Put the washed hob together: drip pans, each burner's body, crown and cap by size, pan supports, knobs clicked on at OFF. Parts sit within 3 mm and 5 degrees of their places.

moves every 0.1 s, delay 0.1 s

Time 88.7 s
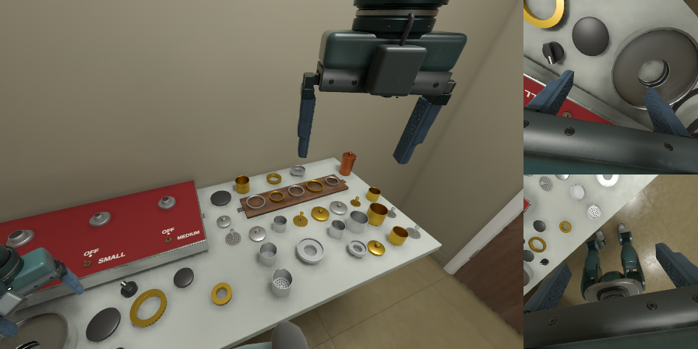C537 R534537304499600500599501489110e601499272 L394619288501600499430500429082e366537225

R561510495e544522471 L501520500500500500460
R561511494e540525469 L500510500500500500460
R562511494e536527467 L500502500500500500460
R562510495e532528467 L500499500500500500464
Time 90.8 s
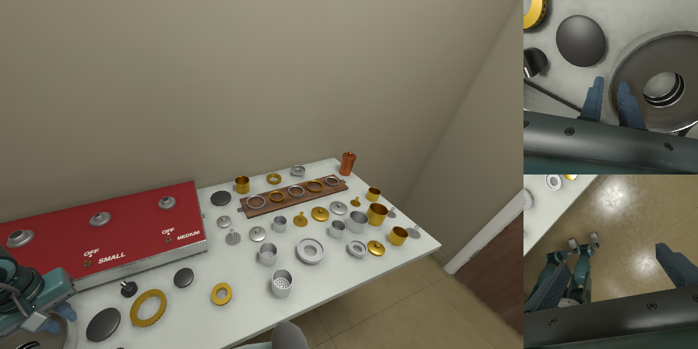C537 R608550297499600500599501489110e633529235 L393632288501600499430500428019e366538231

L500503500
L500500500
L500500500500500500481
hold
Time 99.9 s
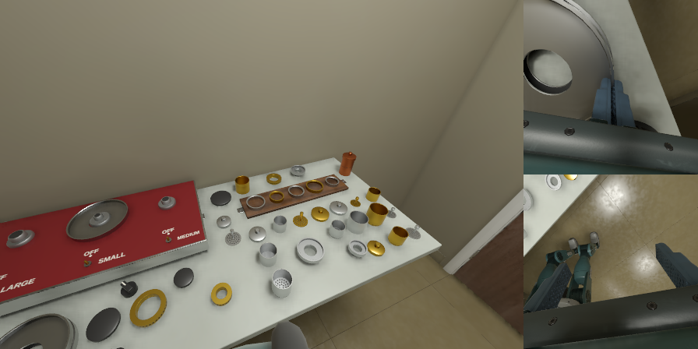C537 R608550297499600500599501489110e633529235 L372638255500600499466500406002e375533200

L500470505500495500500e508492489
L500461512500490500500e508493489
L499463527501487500500e499498503
L498472540500485500500e488505518
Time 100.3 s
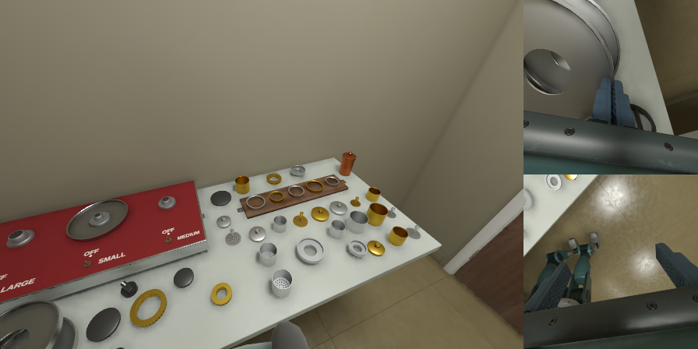C537 R608550297499600500599501489110e633529235 L372624259500600499475499403002e378530196

L494483551500484500500e480512533
L490491554500485500500e479514541
Re500497498 L483494553501485500500
L476495550501485500500
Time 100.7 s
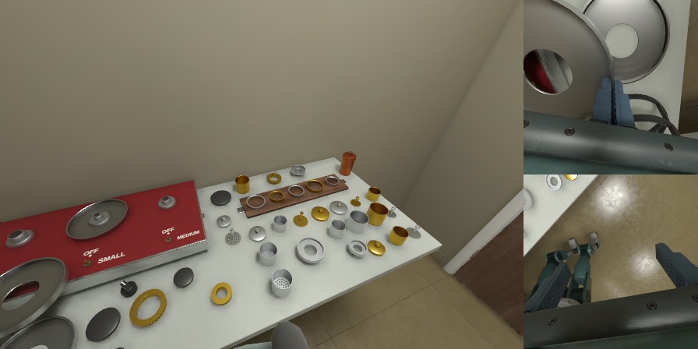C537 R608549297499600500599501489110e633529235 L369617280500600499498499400002e371533209

L469495547501485500500
L465496544501485501500
L463495542500485501500
L461495540500485501500
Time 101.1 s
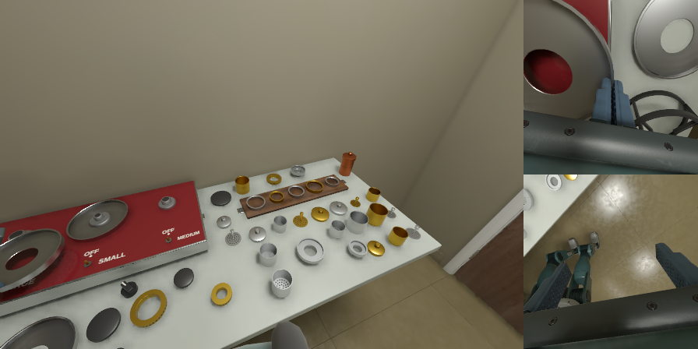C537 R608550297499600500599501489110e633529234 L356616300501600500521499402002e366538227

L459497539501485501500
L461500537501486501500
L468504530501488501500
L477508521501491501500
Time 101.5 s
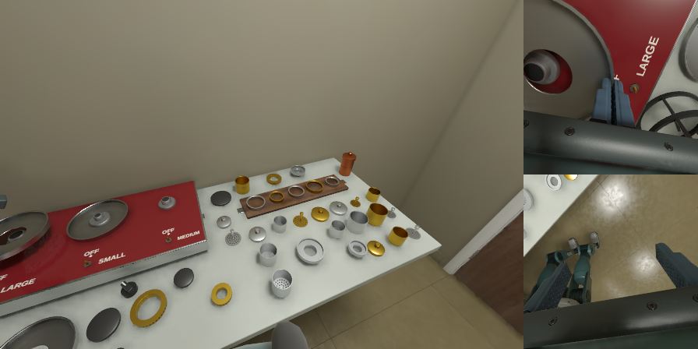C537 R608550297499600500599501489110e633529234 L338616317502600500543499410002e367544251

L487506510
L495503502500499501500
hold
hold
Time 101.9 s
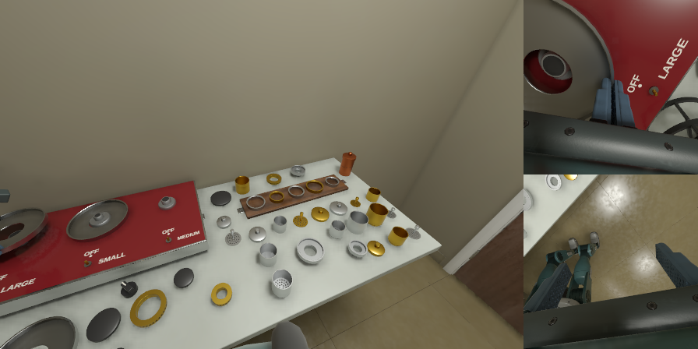C537 R608550297499600500599501489110e633529234 L335617320501600500547500412002e367545255

L500500500
hold
L501498501500500499500
L503494502500500496500
L504493502500500496500
hold
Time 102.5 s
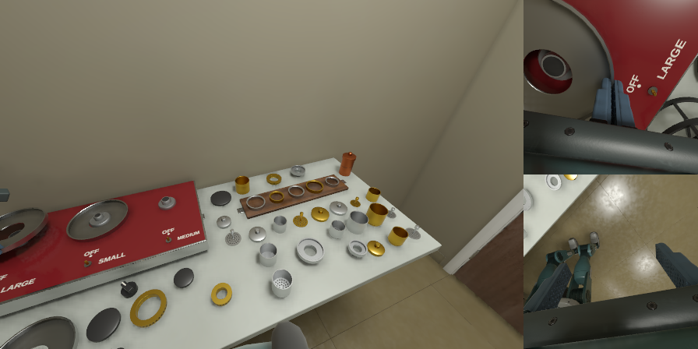C537 R608550297499600500599501489110e633529234 L336616320503600500547498412002e368545256

L501499501
hold
hold
L500506500
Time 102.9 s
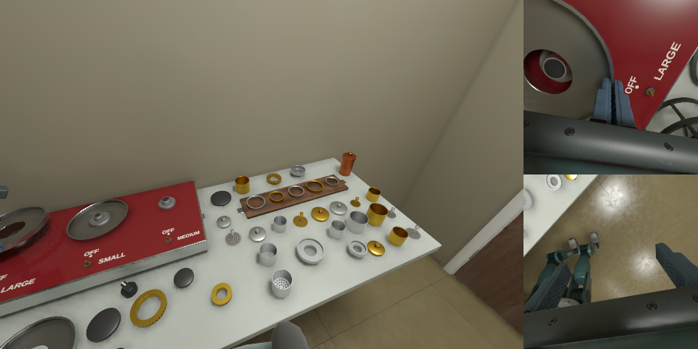C537 R608550297499600500599501489110e633529234 L336616321505600500547497412002e368545256

L500513500
L500516500
L500515500
L500512500
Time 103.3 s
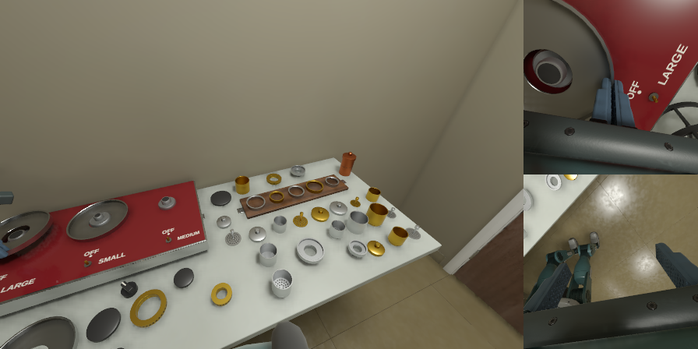C537 R608550297499600500599501489110e633529234 L336621321505600500547497412002e368546257

L500509500
L500508500
L500508500
hold
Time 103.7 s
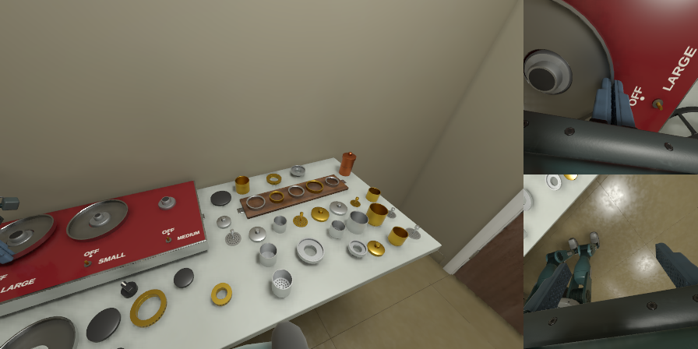C537 R608550297499600500599501489110e633529234 L336625321505600500547497412002e369547259

L500501500
hold
hold
L500500500500500499510
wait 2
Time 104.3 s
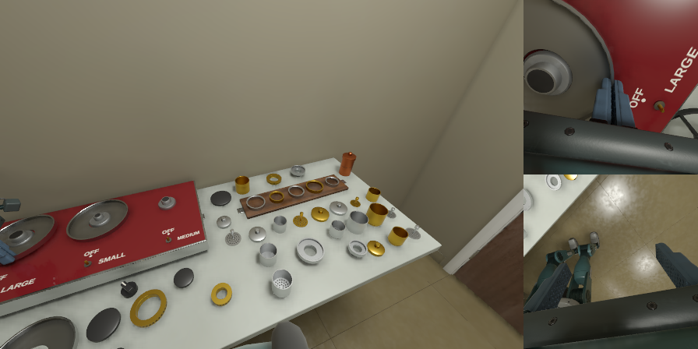C537 R608550297499600500599501489110e633529234 L336626321505600500547498412005e369548259

hold
hold
hold
L500491500
L502481498500500500506
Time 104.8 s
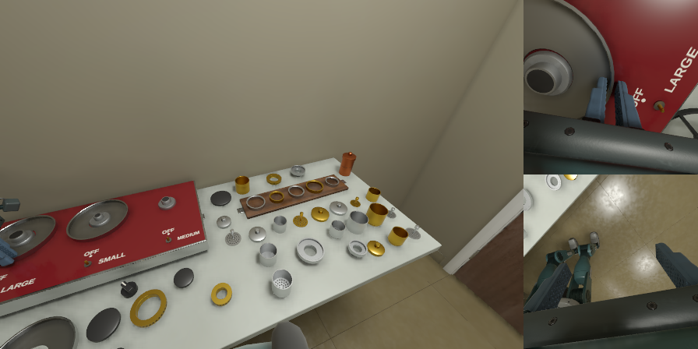C537 R608550297499600500599501489110e633529234 L336626321505600500547497412012e369548259

L513479488500500501500
L527482477
L535483470500500501500
Re500500500 L538484467e496491453
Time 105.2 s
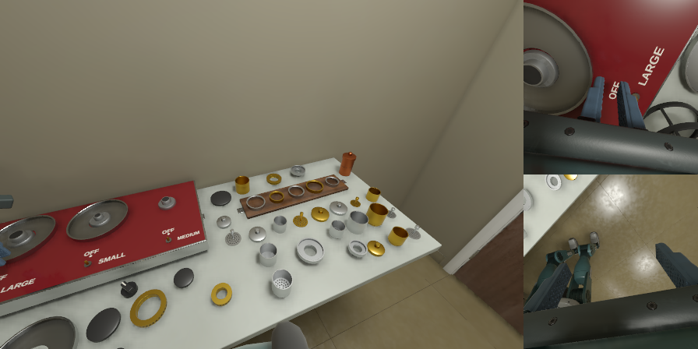C537 R608550297499600500599501489110e633529234 L346616313503600500547498412018e366542244

L540489466500500501500
L542497466
L539509466
L535523470499500500500
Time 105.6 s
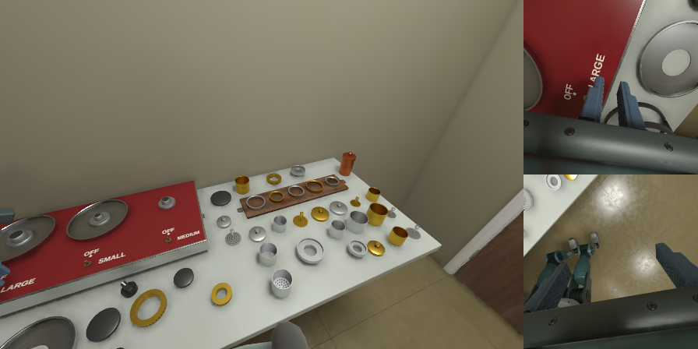C537 R608550297499600500599501489110e633528234 L361614300502600500547499412018e366539230

L526537478499500501500
L516544486e499502505
L508538493500500500500
L503527498
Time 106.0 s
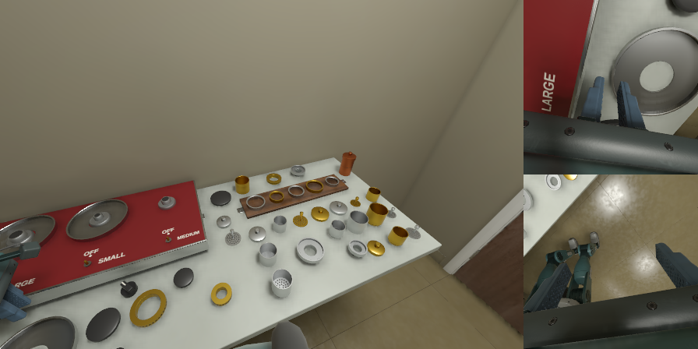C537 R608550297499600500599501489110e633528234 L370629292500600499547499412018e366537226

L500514499
hold
hold
hold
L500508500
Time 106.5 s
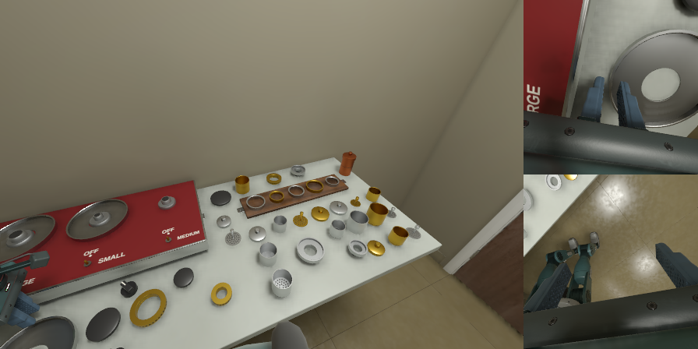C537 R608550297499600500599501489110e633528234 L370634291500600499547499412018e366538229

L500516499
L500518499
L500514499500500501500
L500508500
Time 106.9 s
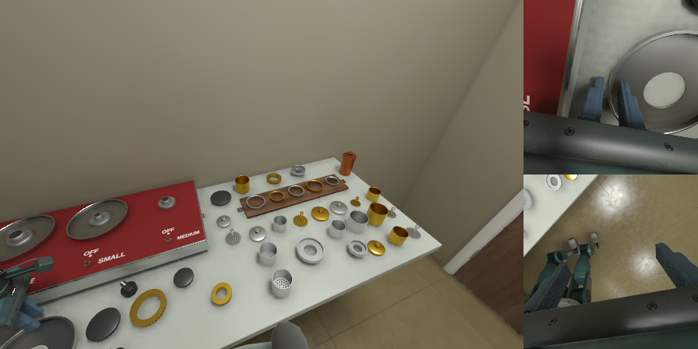C537 R608550297499600500599501489110e633528234 L370640291500600499547499412018e366539233

L500503500
hold
L500500500500500500481
hold
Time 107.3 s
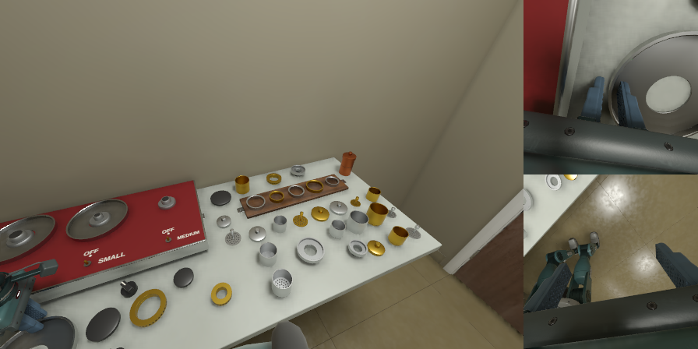C537 R608550297499600500599501489110e633528234 L370641291500600499547500412018e365540234

hold
hold
hold
hold
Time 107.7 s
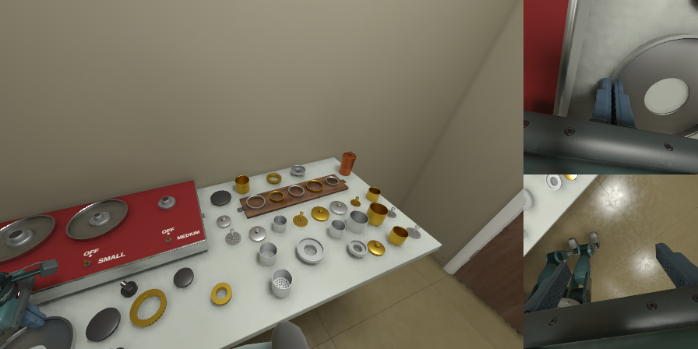C537 R608550297499600500599501489110e633528234 L370641291499600499547500412002e365540234

L500492500
L500482500500498500500
L501470501500490500500
L502460504500481499500e502497481
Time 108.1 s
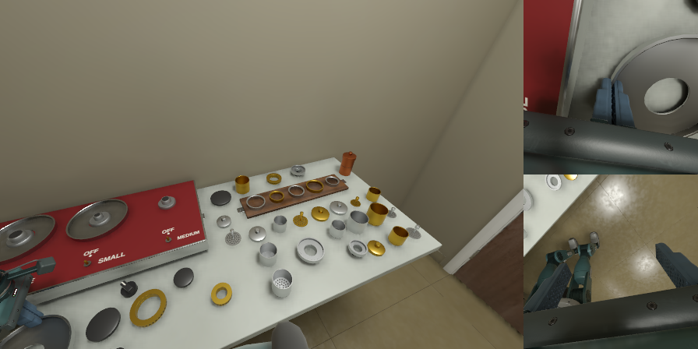C537 R608550297499600500599501489110e633528234 L370638291499600500548500412002e366539231

L506454514500475500500e501502487
L510454526500471500500e500504505
L516466540500469500500
L520481550499469500500
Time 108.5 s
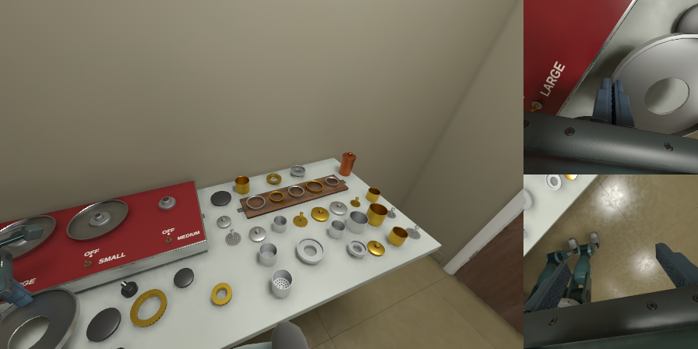C537 R608550297499600500599501489110e633528235 L373620297500600500575500434002e366539228

L523492557500469500500
L524498558500468500500
L525500558500468500500e509510559
L525500558501468500500e515507558
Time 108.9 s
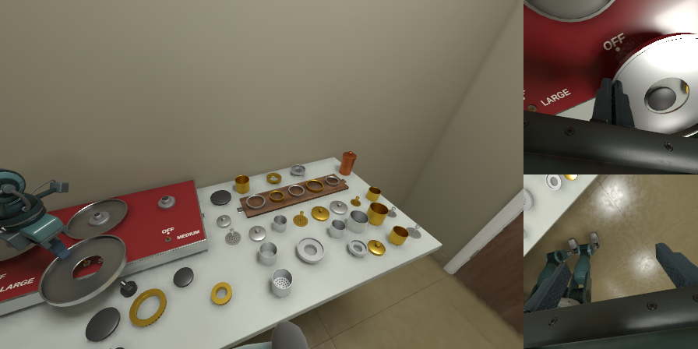C537 R608549297499600500599501489110e633528234 L383614323500600499598500480002e368544256

L526500557501468500500e520506557
L526501556500468500500
L526502555501469500500
L525504552501471500500
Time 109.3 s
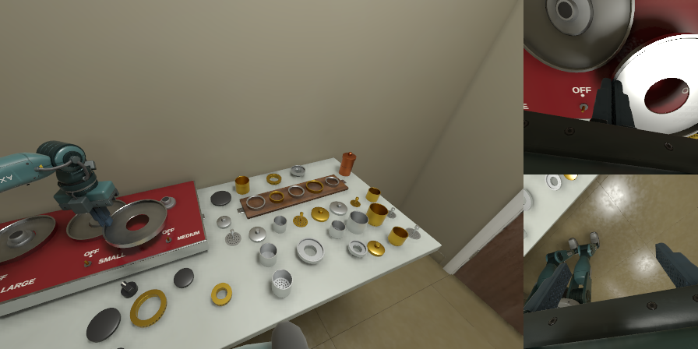C537 R608550297499600500599501489110e633529234 L393615344501600499598500522002e375547274

L519507539501477500500
L512509525501483500500
L505507512501491500500
hold
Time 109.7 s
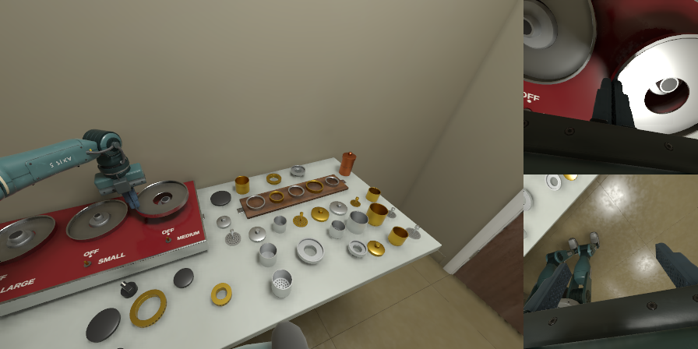C537 R608550297499600500599501489110e633529234 L401618361501600499584500554002e386550290

hold
L499500500
hold
L500501500500500500500
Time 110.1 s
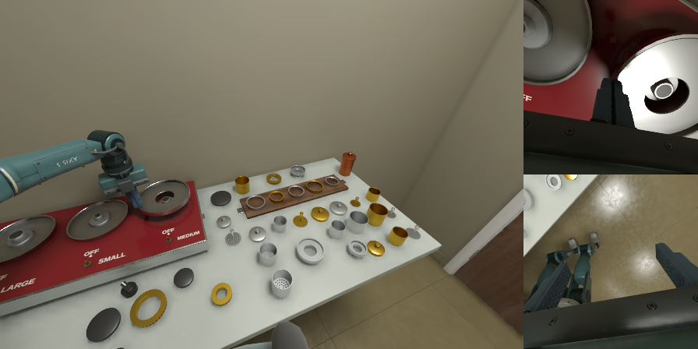C537 R608550297499600500599501489110e633529234 L402619363501600500583500556002e387551291

L499507501501500502500
L499513502501500503500
L499514501501500502500
L499512501501500501500
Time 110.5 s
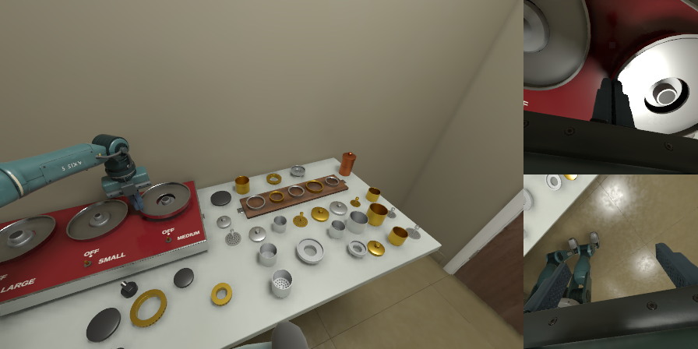C537 R608550297499600500599501489110e633529234 L401623363498600500583502556002e388552291

L499510500
L500509500
hold
hold
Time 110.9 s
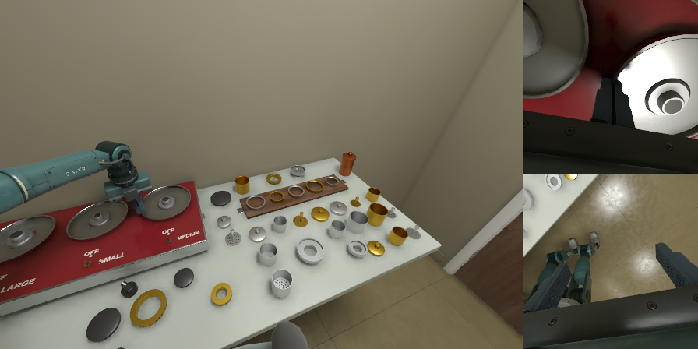C537 R608550297499600500599501489110e633529234 L401627363498600501583501556002e389554291

L500501500
hold
L500501500500500501511
hold
L500499500
hold
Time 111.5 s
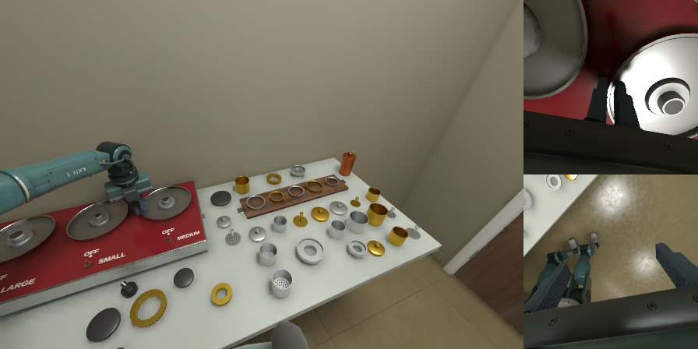C537 R608550297499600500599501489110e633529234 L401627363497600501583502556013e389554292

hold
hold
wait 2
L500490500
L502481500500500500540
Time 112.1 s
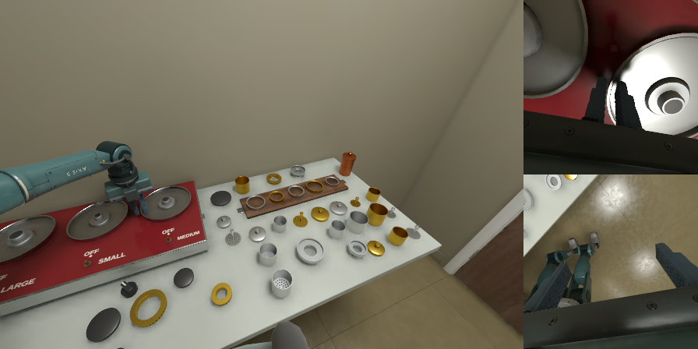C537 R608550297499600500599501489110e633529234 L401626363497600501583502556013e388553291

L514480498501502500540
L528485494502504500540
L545491491503506500540
L558496489503508500540e505496506
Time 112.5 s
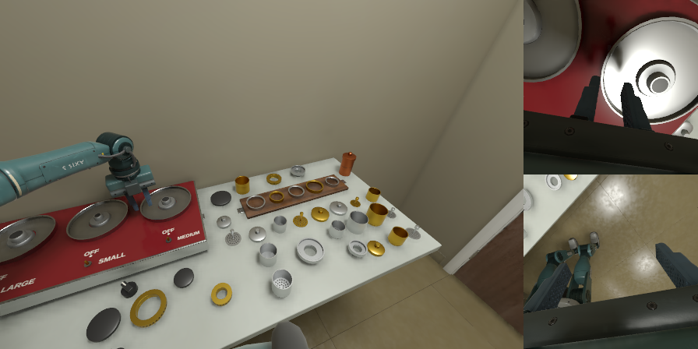C537 R608550297499600500599501489110e633529234 L407619362497600503585501553032e387551290

L565499488504509500540
L565500488504508500540
L565501488504508499532
L564502488504509500500
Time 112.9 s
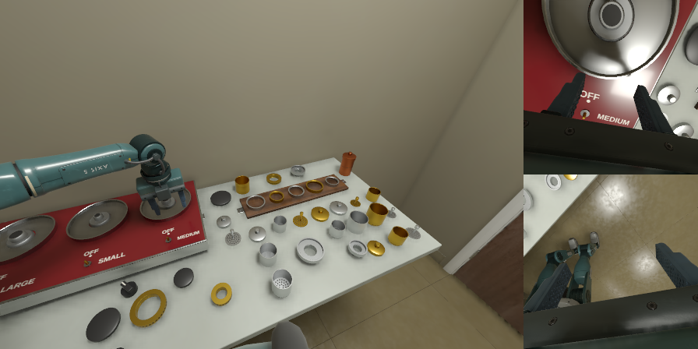C537 R608550297499600500599501489110e633528234 L433618357497600509590499543068e390550294

L564502487504509500500
L565502487504508500500e530501521
L565501488504508500500
L564501488504509501500
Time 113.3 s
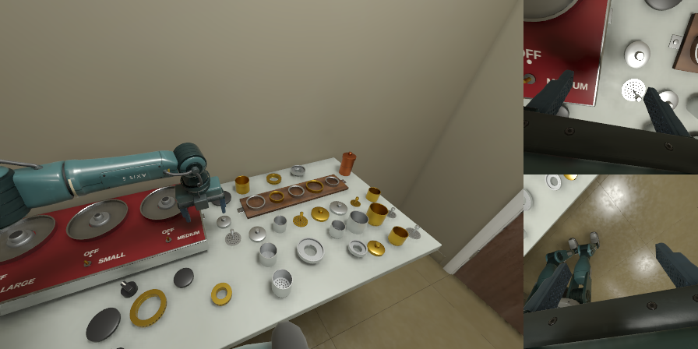C537 R608550297499600500599501489110e633528234 L461619352498599515595497531091e401552302

L564502488504509501500
L564502488505508501500
L564501488505508501500
L564501487504508501500
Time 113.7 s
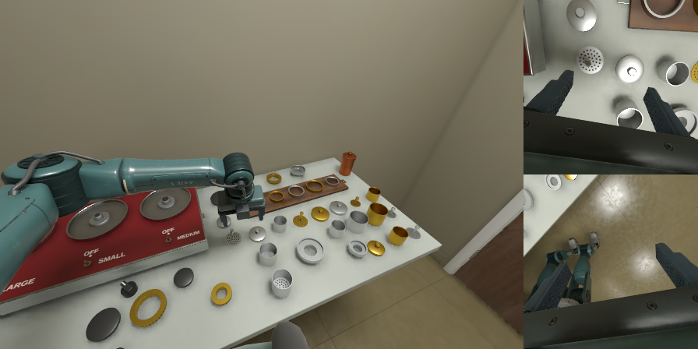C537 R608550297499600500599501489110e633528234 L492619346499597523598497517091e425554312

L564503487504508501500
L564505488505509501500
L562509489505508501500e558504498
L557514489505508501500e554506493
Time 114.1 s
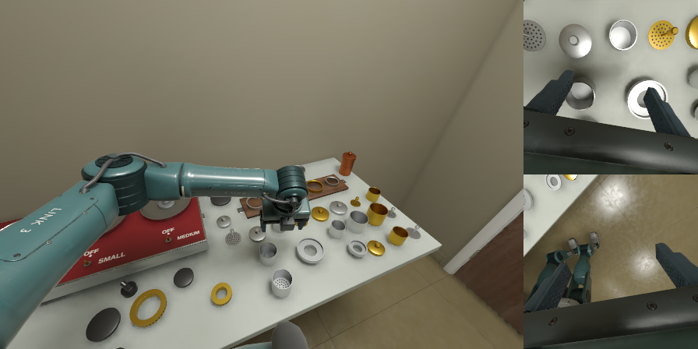C537 R608550297499600500599501489110e633528234 L520621341500596529600499505091e450556313

L541519492504506501500e540510491
L523520496502504501500e524511492
L508513499501502500500e510505497
L502504500e500502499
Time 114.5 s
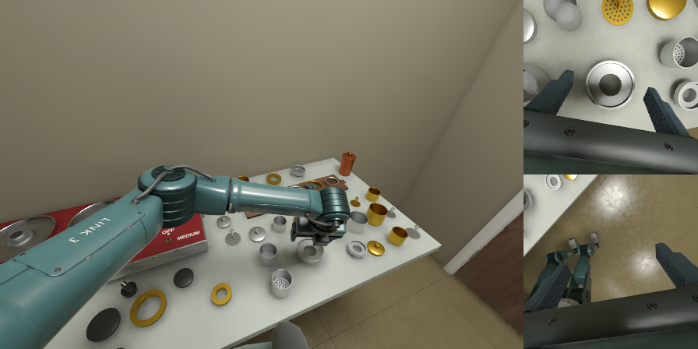C537 R608550297499600500599501489110e633529234 L534628338500595533600500498091e462560310

Le498501500
hold
L499502500
L499510499
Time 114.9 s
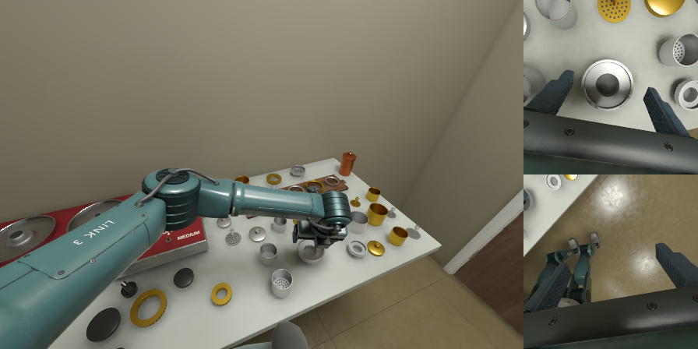C537 R608550297499600500599501489110e633529234 L535629338501594533600500497091e462560310

L499518498
L500519499500501500500
L500516499
L500514500
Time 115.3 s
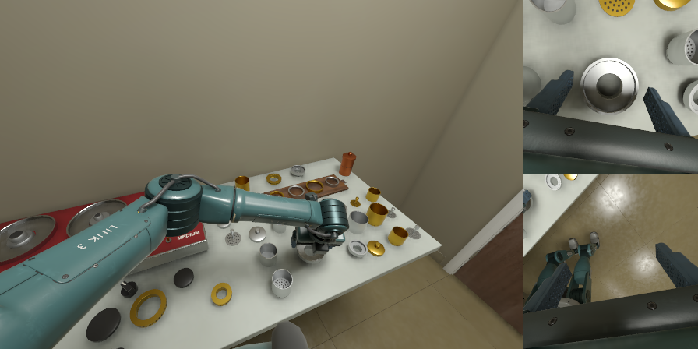C537 R608550297499600500599501489110e633529234 L535635338501594533600500497091e463563309

L500513499
L500508500
hold
hold
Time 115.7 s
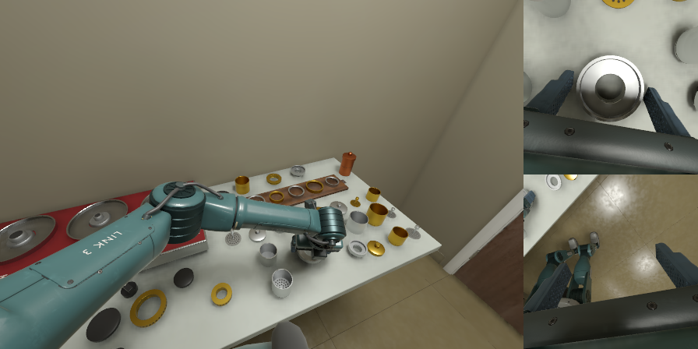C537 R608550297499600500599501489110e633529234 L535640338501594533600500496091e464566308

L500500500500500500476
hold
hold
hold
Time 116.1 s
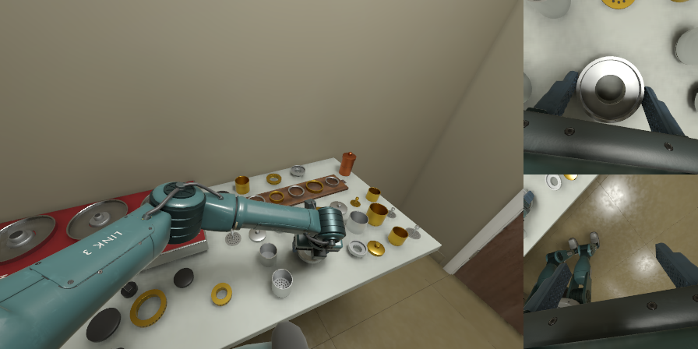C537 R608550297499600500599501489110e633529234 L535640338501594533600500496079e464566308

hold
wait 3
L500492500
L499482500
L494469501500498500500
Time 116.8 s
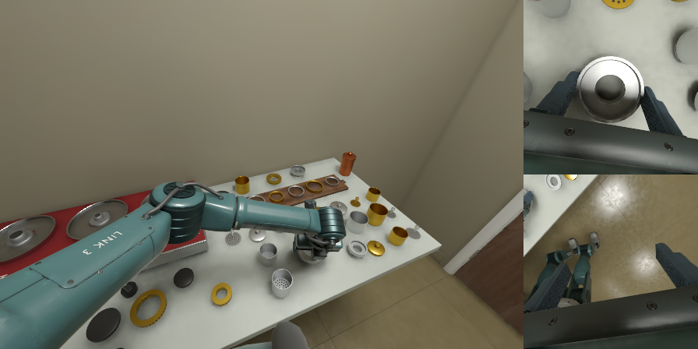C537 R608550297499600500599501489110e633528234 L535638338501594533600500496079e463564309

L486460500500497500500
L469458501500497500500
L452464501500497500500
L440475502500496500500
